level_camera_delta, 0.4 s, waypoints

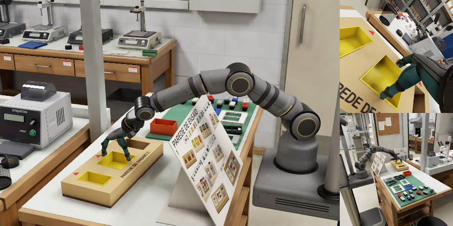R -188 721 1383, -1 100 0, -92 -1 40, 81, tips 12 -8 104, 18 88 104, 4 88 105. Base. Camera 793, 0 38 93, 100 0 0

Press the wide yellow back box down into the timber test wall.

R501512499500500500500t500499500i500501500m500500500 B500500500
